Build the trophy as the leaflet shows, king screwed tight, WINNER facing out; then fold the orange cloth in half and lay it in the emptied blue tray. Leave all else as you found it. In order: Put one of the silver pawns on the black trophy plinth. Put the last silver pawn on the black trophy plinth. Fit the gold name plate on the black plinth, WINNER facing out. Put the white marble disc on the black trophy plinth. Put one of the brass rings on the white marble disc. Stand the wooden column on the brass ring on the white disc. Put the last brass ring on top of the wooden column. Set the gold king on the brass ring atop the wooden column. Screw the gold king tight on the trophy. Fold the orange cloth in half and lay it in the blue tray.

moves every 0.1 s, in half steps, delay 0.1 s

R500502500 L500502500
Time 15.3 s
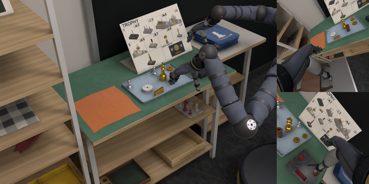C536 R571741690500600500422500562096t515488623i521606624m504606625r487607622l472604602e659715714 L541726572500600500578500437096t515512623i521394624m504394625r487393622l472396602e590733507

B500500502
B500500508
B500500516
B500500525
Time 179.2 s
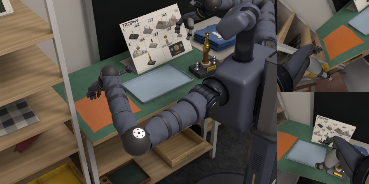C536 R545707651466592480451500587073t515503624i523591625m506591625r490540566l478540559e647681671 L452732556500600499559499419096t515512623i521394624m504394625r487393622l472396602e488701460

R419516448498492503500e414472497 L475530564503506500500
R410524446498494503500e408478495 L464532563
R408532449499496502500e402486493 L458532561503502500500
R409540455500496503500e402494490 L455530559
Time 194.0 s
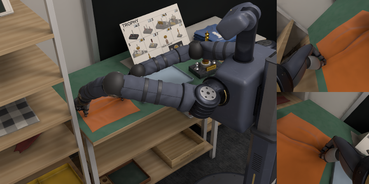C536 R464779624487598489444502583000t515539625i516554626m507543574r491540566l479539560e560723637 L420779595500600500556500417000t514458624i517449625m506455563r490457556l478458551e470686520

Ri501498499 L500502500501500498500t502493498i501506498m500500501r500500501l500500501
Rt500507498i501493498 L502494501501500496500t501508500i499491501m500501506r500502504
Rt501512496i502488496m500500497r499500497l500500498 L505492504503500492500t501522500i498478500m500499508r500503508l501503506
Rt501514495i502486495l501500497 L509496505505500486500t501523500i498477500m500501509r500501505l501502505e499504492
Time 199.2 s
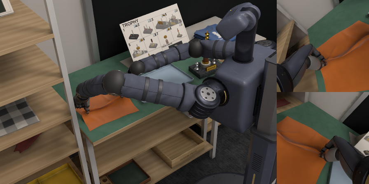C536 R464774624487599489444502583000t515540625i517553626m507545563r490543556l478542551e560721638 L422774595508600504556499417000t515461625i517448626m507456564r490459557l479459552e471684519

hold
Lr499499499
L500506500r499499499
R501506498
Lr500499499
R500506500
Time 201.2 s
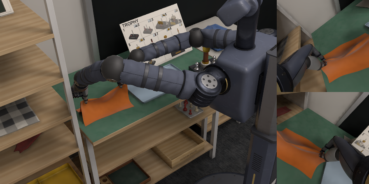C536 R464758624487598489444502583000t515540625i517553626m507545563r490543556l478542551e561706639 L423757596508600504556499417000t515461625i517448626m507455563r490457556l478458551e471669519

R500472500e502466501 L498474499e500468500
R500476500e502468501 L498476499e499468502
R500474500e500466500 L500474500e499466502
R498470499e500464500 L500470500e500464500
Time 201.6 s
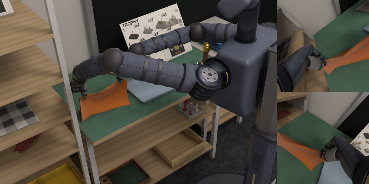C536 R464750624487598489444502583000t515540625i517553626m507545563r490543556l478542551e561699639 L423750595508600504556499417000t515461625i517448626m507455563r490457556l478458551e471661519

R500472500e500466500 L500472500e498468499
R500472500e502466501 L500472500e497466500
R500468500e502462501 L498468499e499462502
R498466499e500460500 L499466502e500460500
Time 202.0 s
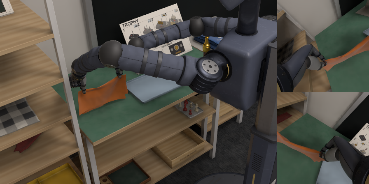C536 R464743624487598489444502583000t515540625i517553626m507545563r490543556l478542551e561692639 L423742596508600504556499417000t515461625i517448626m507455563r490457556l478458551e471654519

R500468500e500460500 L500468500e499462502
R500468500e500460500 L500468500e499460502
R500472500e500462500 L498474499e499462502
R498482499e501470498 L498482499e498472503
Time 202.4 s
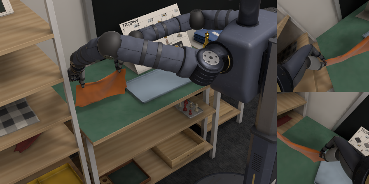C536 R464734624487598489444502583000t515540625i517553626m507545563r490543556l478542551e561683638 L423734596508600504556499417000t515461625i517448626m507455563r490457556l478458551e471645519

R497496500e500484500 Le497486500
hold
hold
L499504502
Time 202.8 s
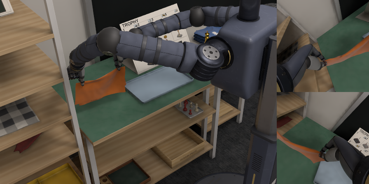C536 R464732624487598489444502583000t515540625i517553626m507545563r490543556l478542551e561679638 L423732595508600504556499417000t515461625i517448626m507455563r490457556l478458551e471642519

hold
hold
hold
hold
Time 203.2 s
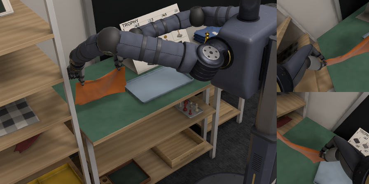C536 R464732624487598489444502583000t515540625i517553626m507545563r490543556l478542551e560679638 L423732596508600504556499417000t515461625i517448626m507455563r490457556l478458551e471641519

hold
hold
hold
hold
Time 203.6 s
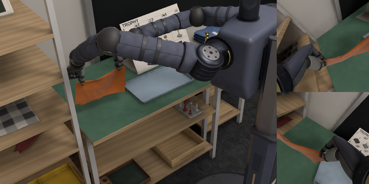C536 R464732624487598489444502583000t515540625i517553626m507545563r490543556l478542551e560679638 L423732596508600504556499417000t515461625i517448626m507455563r490457556l478458551e471641519

hold
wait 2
R502506501 L502506501 B500501497
B500501487
B500501471
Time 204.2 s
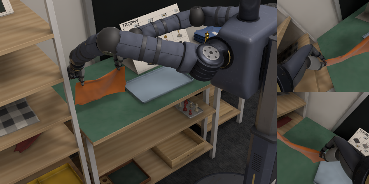C536 R464732624487599489444502583000t515540625i517553626m507545563r490543556l478542551e561679638 L423732596508600504556499417000t515461625i517448626m507455563r490457556l478458551e471641520

R502506504499502502500 B500501455
L502504507 B500501443
L505504506 B500501435
R504504501 L505504504 B500501430
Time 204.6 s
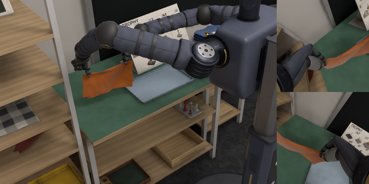C536 R475732640485598491455502589000t515540625i517553626m507545563r490543556l478542551e573679643 L430732617509600503546499411000t515461625i517448626m507455563r490457556l478458551e469641535

R503504500 B501501429
B501501432
B501501438
B501501448
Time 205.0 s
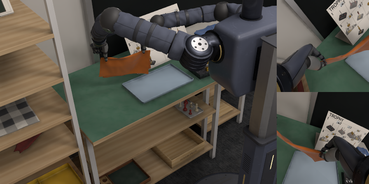C536 R499732665483598494474502597000t515540625i517553626m507545563r490543556l478542551e595679647 L450732651509600501526499403000t515461625i517448626m507455563r490457556l478458551e471641564

B501501461
R501504493 B501501476
R497498490 L497498490
hold
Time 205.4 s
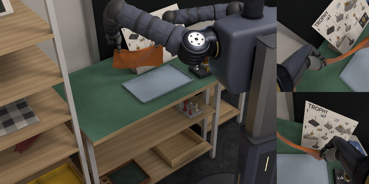C536 R515733677482598495487502599000t515541625i517553626m507545563r490543556l478542551e608679647 L465733670509600499514498401000t515461625i517448626m507455563r490457556l478458551e474641580

R495500496 L496502495
hold
hold
hold
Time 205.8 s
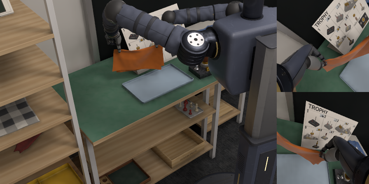C536 R514733676483598496486502599000t515541625i517553626m507545563r490543556l478542551e607679647 L464733669509600500514499401000t515461625i517448626m507455563r490457556l478458551e474641579

hold
hold
hold
hold
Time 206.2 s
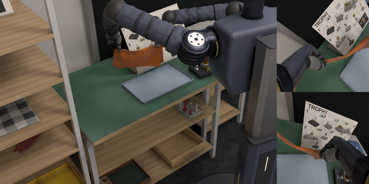C536 R514733677483598496487502599000t515541625i517553626m507545563r490543556l478542551e607679647 L464733669509600500514499401000t515461625i517448626m507455563r490457556l478458551e474641579

B500500500
hold
hold
hold
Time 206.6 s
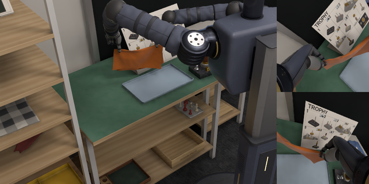C536 R514733677483598496487502599000t515541625i517553626m507545563r490543556l478542551e607679647 L464733669509600500514499401000t515461625i517448626m507455563r490457556l478458551e474641579

hold
hold
hold
hold
